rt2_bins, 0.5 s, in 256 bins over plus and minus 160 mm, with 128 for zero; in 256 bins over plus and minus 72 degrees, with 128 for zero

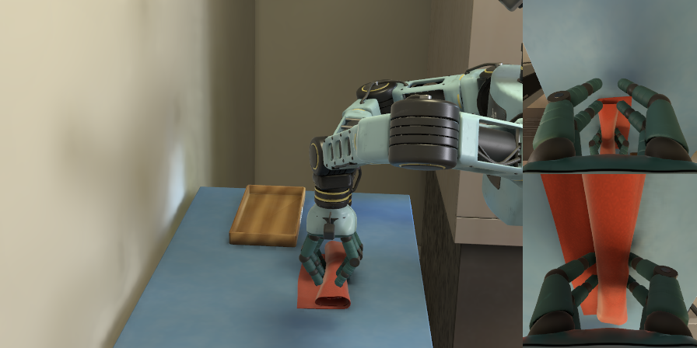R 402 -53 26, 0 0 -100, -100 1 0, 32, tips 19 -23 131, 19 25 131, -19 25 132, -19 -23 131. L 405 152 105, 0 0 -100, 100 -1 0, 20, tips 18 18 131, 19 -18 131, -19 -18 131, -19 18 131. Base. Camera 363 1564 754, 11 -94 -31, -99 -12 0

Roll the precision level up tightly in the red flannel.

0 114 128 132 129 180 128 219 128 132 126 128 121 124 128 122 124 128 134 124 128 128 128 128 128 128 210 128 128 128 128 128 128 128 128 128 128 128 128 128 128 128
